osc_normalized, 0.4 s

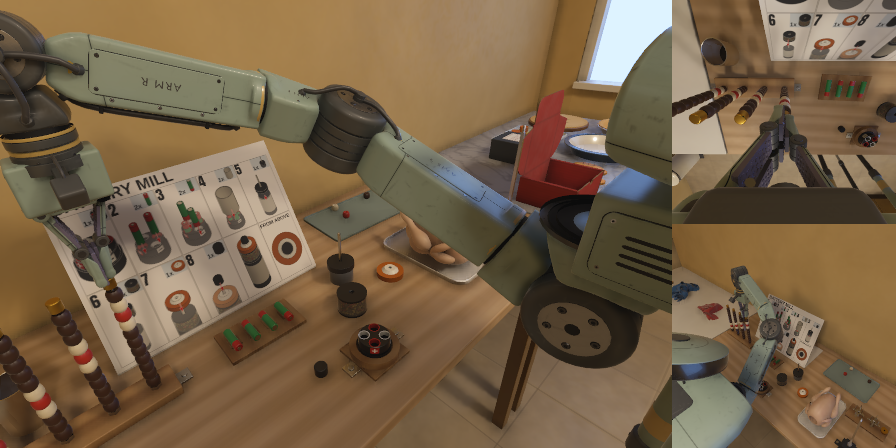R 639 407 245, 0 0 -100, 1 -100 0, 0. Base. Camera 153 421 510, 67 -55 -50, -65 -75 -5

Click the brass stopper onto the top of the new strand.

[0.002, 0.000, -0.088, 0.000, 0.000, 0.000, 0.99, 0.000, 0.000, 0.000]
